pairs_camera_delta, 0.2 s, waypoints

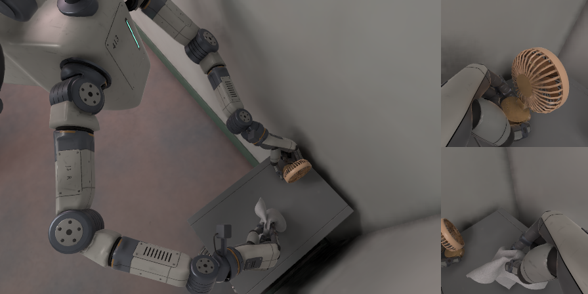R 117 200 716, 27 -35 89, 95 27 -18, 0, tips 11 37 125, 16 54 126, 6 45 63, -11 43 56, -22 42 51. L 211 78 864, 29 91 29, -96 30 3, 21, tips 17 -22 124, 15 -72 125, 6 -45 63, -10 -43 56, -22 -41 51. Camera 855, -7 -39 -92

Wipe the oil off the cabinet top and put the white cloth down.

R: position x=-15 y=+20 z=+26 rotation rx=-0.5 ry=-0.4 rz=-0.3 thumb thumb_x=+9 thumb_y=+41 thumb_z=-22 index index_x=+9 index_y=-42 index_z=-26 middle middle_x=+0 middle_y=+0 middle_z=+0 ring ring_x=+0 ring_y=+0 ring_z=+0 little little_x=+0 little_y=+0 little_z=+0 | L: position x=+2 y=+12 z=-4 rotation rx=+0.1 ry=-0.2 rz=+0.1 grip=-15 thumb thumb_x=+2 thumb_y=-34 thumb_z=-12 index index_x=+5 index_y=+33 index_z=-12 middle middle_x=+0 middle_y=+0 middle_z=+0 ring ring_x=+0 ring_y=+0 ring_z=+0 little little_x=+1 little_y=+1 little_z=+1
